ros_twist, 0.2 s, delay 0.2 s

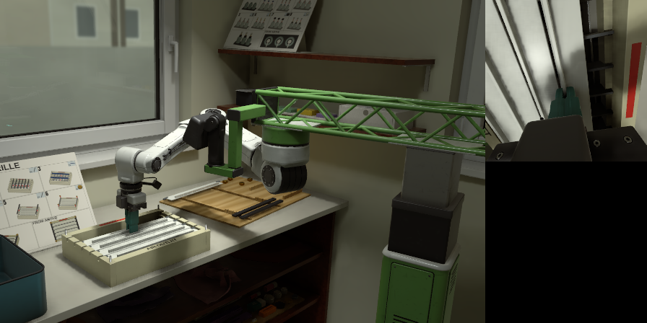R 747 217 78, 0 0 -100, 98 -20 0, 4. Base. Camera -322 1280 678, 51 -82 -25, -84 -54 3

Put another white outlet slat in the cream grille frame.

twist: {linear: {x: 0.002, y: 0.000, z: -0.003}, angular: {x: 0.00, y: 0.00, z: 0.00}}
gripper: {position: 0.016}
cmd_vel: {linear: {x: 0.000, y: 0.000}, angular: {z: 0.00}}
